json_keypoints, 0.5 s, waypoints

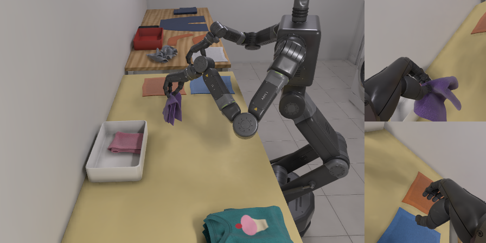R 513 -135 183, 8 3 -100, 93 36 9, 50, tips 15 14 124, 21 80 125, 4 79 125, -13 80 122, -28 82 109. L 501 293 202, 29 8 -95, -96 7 -29, 2, tips 14 -35 124, 22 -52 126, 3 -53 128, -13 -47 121, -28 -49 109. Base. Camera 32 1433 823, 29 -80 -53, -94 -33 -3
{"right": {"points": [503.0, -139.0, 302.1, 480.5, -147.7, 179.5, 545.5, -122.3, 185.8], "thumb": [15.3, 14.3, 124.2], "index": [21.4, 79.5, 125.2], "middle": [4.0, 79.1, 125.2], "ring": [-13.0, 80.1, 121.8], "little": [-27.7, 81.9, 109.4]}, "left": {"points": [465.8, 282.9, 316.4, 490.1, 293.3, 198.8, 511.6, 291.7, 205.3], "thumb": [14.3, -35.3, 124.5], "index": [21.8, -52.4, 126.1], "middle": [3.5, -53.2, 128.2], "ring": [-13.2, -47.4, 121.4], "little": [-27.6, -48.5, 108.7]}, "base": [0.0, 0.0, 0.000]}

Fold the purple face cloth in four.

{"right": {"points": [502.7, -139.6, 301.9, 480.5, -147.9, 179.1, 545.5, -122.4, 185.7], "thumb": [15.3, 14.2, 124.2], "index": [21.4, 79.6, 125.2], "middle": [4.1, 79.2, 125.2], "ring": [-12.9, 80.3, 121.9], "little": [-27.6, 81.5, 109.4]}, "left": {"points": [449.5, 347.2, 309.1, 485.2, 361.1, 194.9, 503.4, 365.5, 202.9], "thumb": [20.1, -74.8, 103.8], "index": [19.0, -30.3, 115.3], "middle": [5.4, -36.3, 119.2], "ring": [-13.0, -46.6, 121.1], "little": [-27.5, -48.5, 108.8]}}
